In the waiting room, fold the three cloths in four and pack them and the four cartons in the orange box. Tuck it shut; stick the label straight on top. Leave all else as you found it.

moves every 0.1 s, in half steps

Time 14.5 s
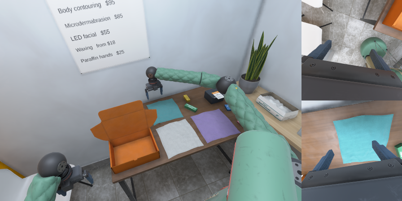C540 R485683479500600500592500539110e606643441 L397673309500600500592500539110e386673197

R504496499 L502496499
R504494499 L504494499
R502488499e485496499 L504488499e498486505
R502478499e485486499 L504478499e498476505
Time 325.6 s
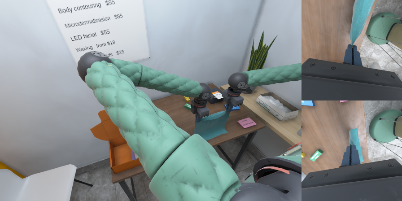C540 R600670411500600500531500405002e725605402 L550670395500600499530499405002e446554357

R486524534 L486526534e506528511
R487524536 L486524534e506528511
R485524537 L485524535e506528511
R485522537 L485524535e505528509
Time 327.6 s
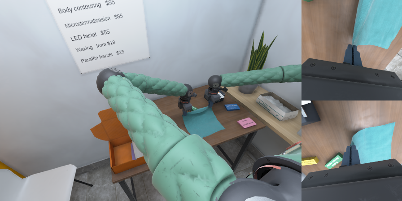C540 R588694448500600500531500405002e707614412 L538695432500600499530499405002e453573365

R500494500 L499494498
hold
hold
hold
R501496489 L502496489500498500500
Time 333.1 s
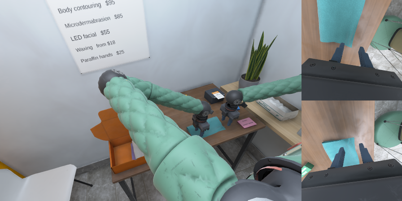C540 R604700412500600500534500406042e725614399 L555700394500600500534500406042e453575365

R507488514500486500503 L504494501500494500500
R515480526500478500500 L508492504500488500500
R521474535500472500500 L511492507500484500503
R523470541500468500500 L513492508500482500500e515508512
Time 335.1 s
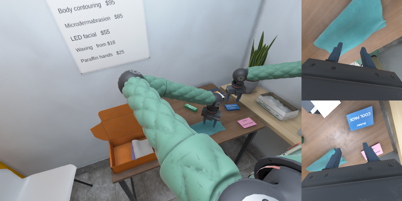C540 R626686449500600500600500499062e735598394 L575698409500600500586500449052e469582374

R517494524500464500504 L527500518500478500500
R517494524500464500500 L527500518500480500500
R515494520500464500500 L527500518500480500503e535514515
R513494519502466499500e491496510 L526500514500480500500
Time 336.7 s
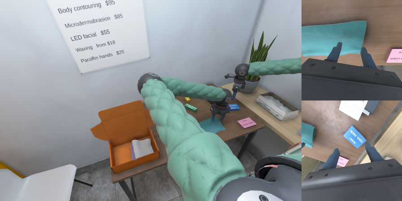C540 R634685461500600500552500586073e736595394 L593703422499600500600501506055e487591381

R503496503501464497500 L515508506500480500500
R503496501499464498500 L513508508503480501500
R502496499500464500503e491498510 L511510507501480502500
R502496499500466500500 L510510505500480500500
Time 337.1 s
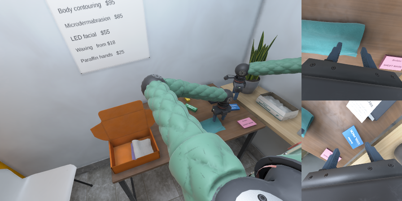C540 R635685461500600500527500596073e736594394 L596706424498600500598502520055e491594382

R500496500500470500500 L508508506500482500500
R499496498500476500500 L505504502500488500500
R499496496500484500500 L504502499500492500500
R499496496500492500500 L502500499
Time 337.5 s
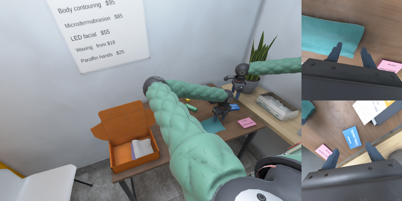C540 R635685462500600500512500599076e736594394 L598707424498600499596502529055e493596382

hold
hold
hold
L499504496
L499512496
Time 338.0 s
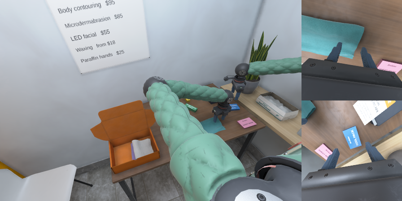C540 R635685462500600500512500599076e736594394 L598708425498600499596502529055e493597382

L496516495
L497514497502498499500
L497512497e513514502
L497514497
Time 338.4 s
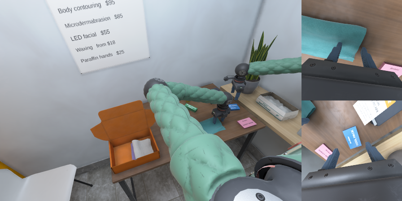C540 R635685462500600500512500599076e736594394 L597712424498600500596501529055e493599381

L497512497
L497514497
hold
L499502496
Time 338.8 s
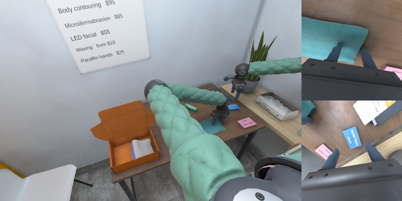C540 R635685462500600500512500599076e736594394 L597714424499600500596501530055e494601381

L499496496501500502500
hold
hold
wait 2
L499498498
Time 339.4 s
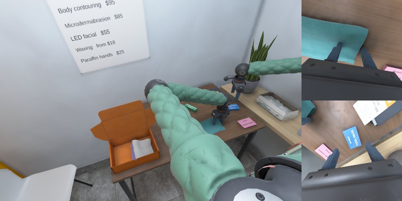C540 R635685462500600500512500599076e736594394 L597714424498600500596502529055e494600381

L499502498
L499504498
L499504496
L499504496
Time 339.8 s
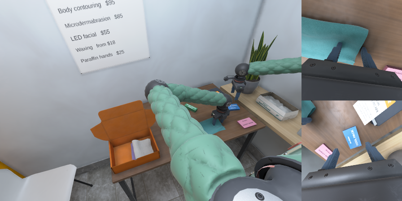C540 R635685462500600500512500599076e736594394 L597715424498600500596502529055e494601381

L499506496
L497506499
hold
hold
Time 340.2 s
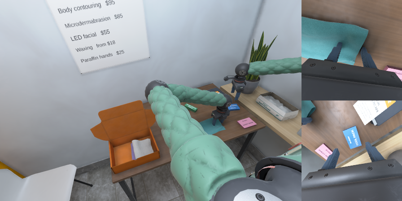C540 R635685461500600500512500599076e736594394 L597716424498600500596502529055e494602381

hold
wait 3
L497506497500500500494
L495504498
L492504496500500500487
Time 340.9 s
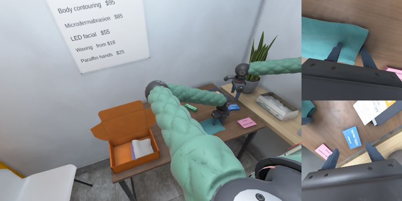C540 R635685462500600500512500599076e736594394 L597716424498600499596502529052e494602381

L492504494
L492504494502500499490
L492504494
L494504496501500497496
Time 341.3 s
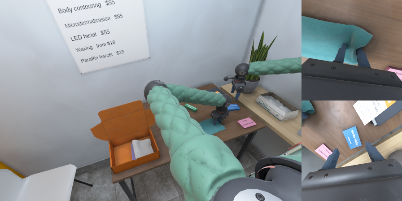C540 R635685462500600500512500599076e736594394 L596716424497600500596502529031e493602381

L492504496
L492504496500500500493
L492504494
hold
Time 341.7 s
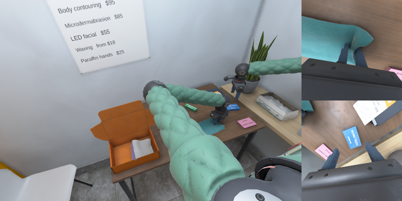C540 R635685462500600500512500599076e736594394 L594716424498600500596502530020e492601381

L496504495
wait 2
L496504495500500500493
L494504494
L492504494500500500490
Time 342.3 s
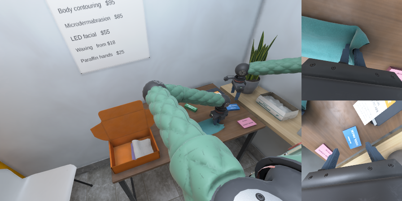C540 R635685462500600500512500599076e736594394 L594716423497600500596502530014e491601380

L494504494
L492504494500500500494
L492506494500500500494
L492506496
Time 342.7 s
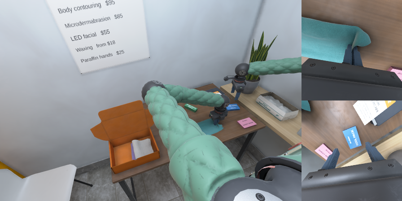C540 R635685462500600500512500599076e736594394 L593715423498600500596502529003e490601380

L494504496
hold
hold
L497506497
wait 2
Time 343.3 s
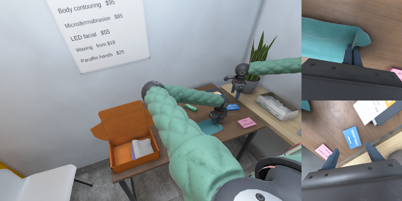C540 R635685462500600500512500599076e736594394 L593715423498600500596502529003e490601380

L497490497
L494482496499500498500
L494464496501500497500
L491450493501500497500
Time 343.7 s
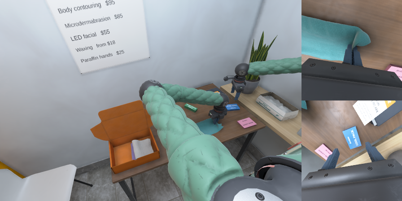C540 R635685462500600500512500599076e736594394 L592711423499600500596501529003e488600380

L490438491e483466500
L487436492
L482436491499500498500
L475440488
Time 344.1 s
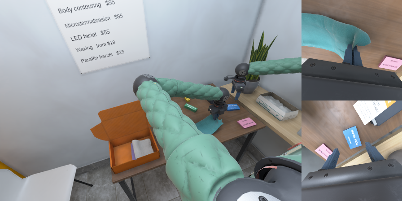C540 R635685461500600500512500599076e736594394 L589699421500600500596500529003e482592379

L468444486500498500500e471472491
L466442486e471464491
L463444485e471470489
L461446484e463470485
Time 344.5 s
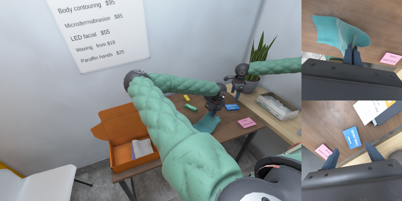C540 R635685462500600500512500599076e736594394 L581687419500600500595500530003e474583376

L460446482
L460448482
L459444485
L458446483
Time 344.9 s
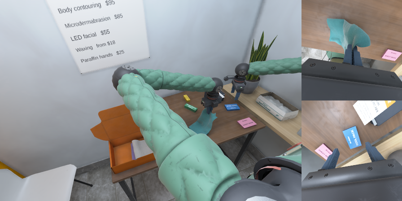C540 R635685462500600500512500599076e736594394 L573677416500600500595500530003e465576372

L458446483e466472480
Re490502508 L456446483500498500500e466470476
L456448483e467470478
L455456480
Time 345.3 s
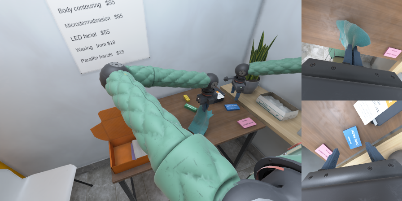C540 R635685461500600500512500599076e736594394 L564667413500600500595500531003e456569367

L454450482
L451462481
L449470482
L451474481
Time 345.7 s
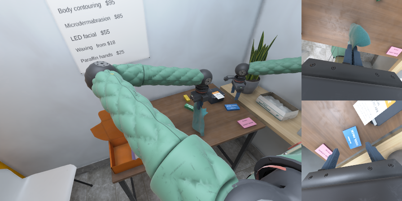C540 R635685462500600500512500599076e736593394 L554659410500600500595500531003e446563359

L470484487e485496486
Le500500500
L501498497
L499498498
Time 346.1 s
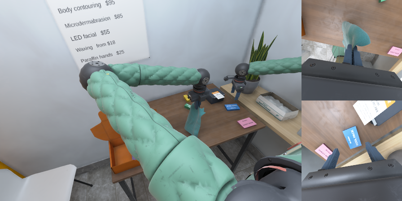C540 R635685462500600500512500599076e736593394 L552658409500600500595500531003e444562357

hold
hold
hold
L496498495
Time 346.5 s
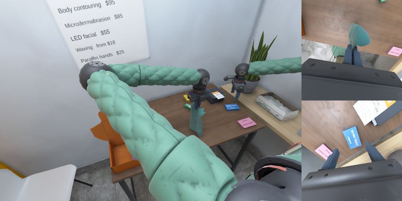C540 R635685462500600500512500599076e736593394 L551658409500600500595500531003e443562357

hold
hold
hold
hold
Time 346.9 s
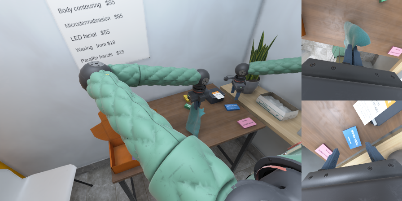C540 R635685462500600500512500599076e736593394 L551658409500600500595500531003e443562357

hold
hold
L477490489
L454482482
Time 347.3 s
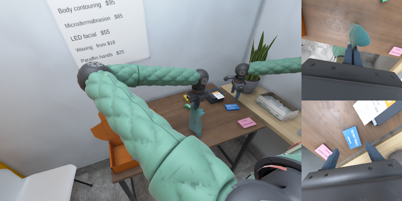C540 R635685462500600500512500599076e736593394 L548657408500600500595500531003e442562356

L438480479e462492462
L437482477e461492461
L437482477e463494460
L437484477e460498457
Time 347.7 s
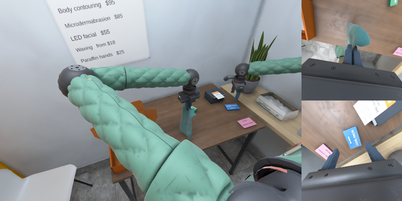C540 R635685461500600500512500599076e736594394 L535654404500600500595500531003e432559346

L437486477e462500456
L437488477e461500454
L435490476e463504454
L437492477e465502455
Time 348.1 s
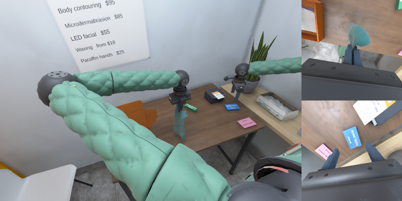C540 R635685462500600500512500599076e736594394 L522652400500600500595500531003e423557335

L437496477e465504453
L439498477e467506454
L439498477e470508455
L439498477e472506455
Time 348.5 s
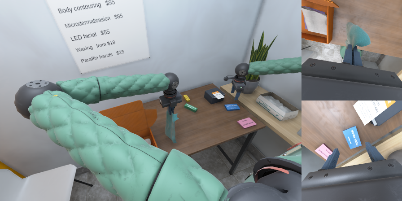C540 R635685462500600500512500599076e736594394 L510652396500600500595500531003e415558323

L437498477e474506454
L437496477e472504450
L442496478
L446498478
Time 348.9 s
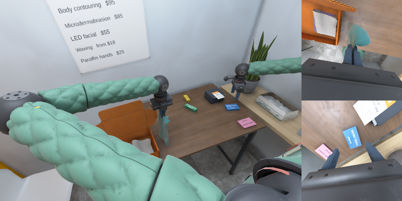C540 R635685461500600500512500599076e737594394 L497652392500600500595500531003e408558312

L458498483
L470498487
L485498493
L494498496
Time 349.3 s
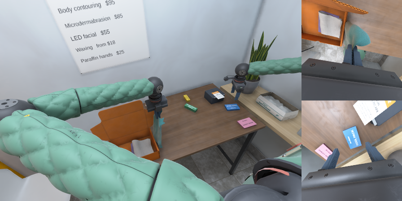C540 R635685462500600500512500599076e737594394 L492652390500600500595500531003e405559306

hold
hold
hold
hold
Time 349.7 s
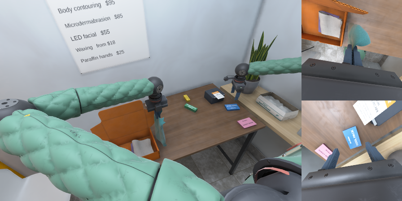C540 R635685462500600500512500599076e736594394 L492652390500600500595500531003e405559305

hold
hold
hold
L502498499
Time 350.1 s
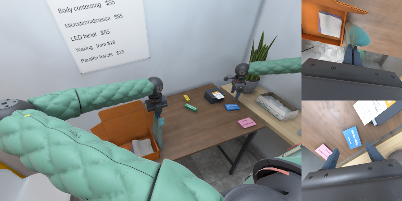C540 R635685462500600500512500599076e736594394 L492652390500600500595500531003e405559305

hold
hold
hold
hold
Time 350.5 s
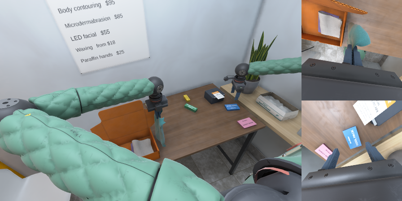C540 R635685462500600500512500599076e736594394 L492652391500600500595500531003e406559306

hold
hold
hold
hold
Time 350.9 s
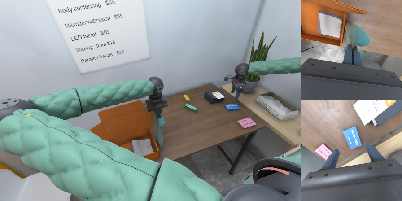C540 R635685462500600500512500599076e736594394 L492652391500600500595500531003e406559306

hold
hold
hold
hold
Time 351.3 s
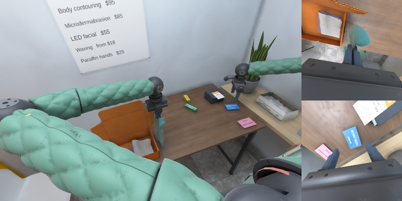C540 R635685462500600500512500599076e736594394 L492652391500600500595500531003e406559306

hold
L492500496
L486502496
L475506496
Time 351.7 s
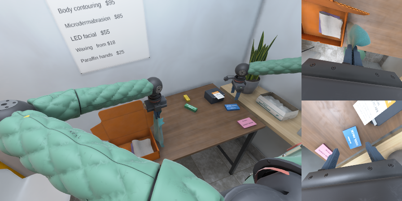C540 R635685462500600500512500599076e736594394 L490653390500600500595500531003e405559305

L468510494e494504489
L462512494
L462514494
L463518492
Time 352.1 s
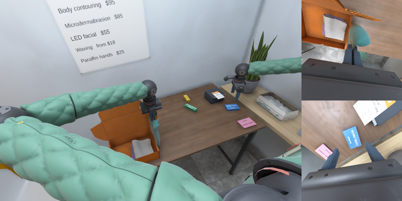C540 R635685462500600500512500599076e736594394 L483656390500600500595500531003e403560301

L464518489
L466518488
L466520488
L466522488
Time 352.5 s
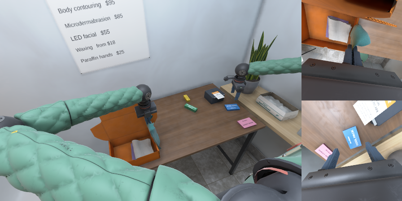C540 R635685462500600500512500599076e736594394 L476660388500600500595500531003e401563295

L468522488
L470524487e499510496
L470526487
L470526487
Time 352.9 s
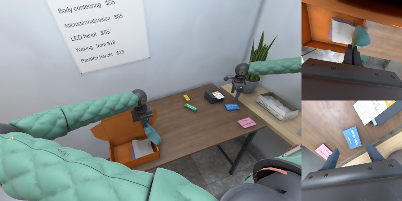C540 R635685462500600500512500599076e736594394 L471665387500600500595500531003e400565291

L470526487
L470524487
L469524485
L469524485
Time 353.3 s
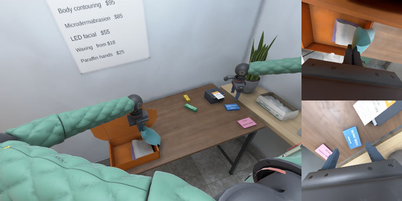C540 R635685462500600500512500599076e736594394 L464672384500600500595500531003e398568287

L469524485
L469524485
L468524486e498508494
L469524485
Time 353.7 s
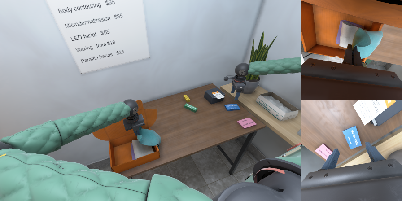C540 R635685462500600500512500599076e736594394 L457677382500600500595500531003e397571283

L469522485
L469522483
L467518484
L466518482
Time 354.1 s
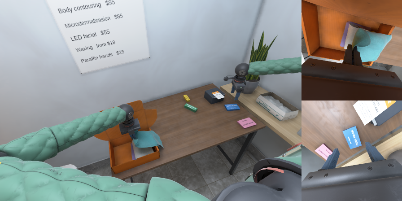C540 R635685462500600500512500599076e736594394 L451682379500600500595500531003e396573278

L468518481
L466518482
L464516483e499506492
L464512483e497502492
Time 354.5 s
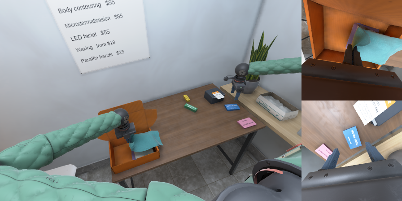C540 R635685461500600500512500599076e737594394 L444686376500600500595500531003e395574274

L466508482
L466506482
L469510479
L476502485
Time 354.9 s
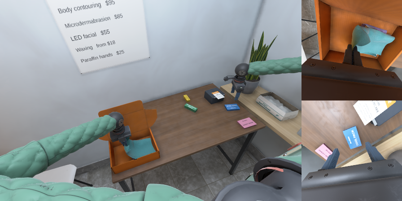C540 R635685461500600500512500599076e736593394 L437688373500600500595500531003e394575268

L483500489
L492498494
hold
hold
hold
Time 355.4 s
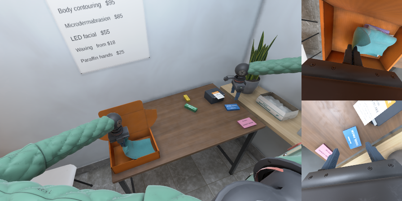C540 R635685462500600500512500599076e736593394 L435688372500600500595500531003e394575266

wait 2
L492500496
L485502494
L483502493
L485500494500502500500
